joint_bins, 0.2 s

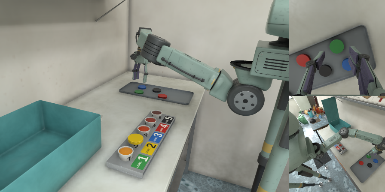R joints -7 109 97 68 73 94 -134, 781 -271 95, 2 8 -100, 96 -27 0, 61. Torso joints 589. Base. Camera 220 751 459, 43 -82 -38, -88 -48 5

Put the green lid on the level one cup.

130 126 132 130 132 127 126 129 128 128 128 128
